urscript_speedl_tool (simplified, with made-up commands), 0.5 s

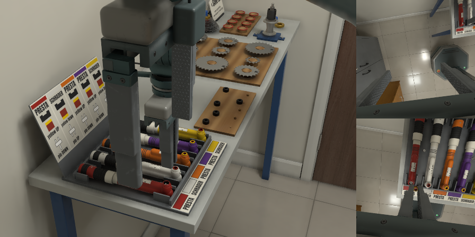R -14 590 785, 1 100 0, 37 0 93, 11. L -20 290 425, 0 100 0, 38 0 92, 128. Base. Camera 1542, 0 53 85, 100 -1 0

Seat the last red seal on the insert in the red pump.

right: speedl(in_tool([-0.001, -0.009, 0.007, 0.00, 0.00, 0.00]), a=5)
right: rq_move(255)
left: speedl(in_tool([0.000, 0.001, 0.000, 0.00, 0.00, 0.00]), a=5)
left: rq_move(0)
set_base([0.000, 0.000, 0.000])
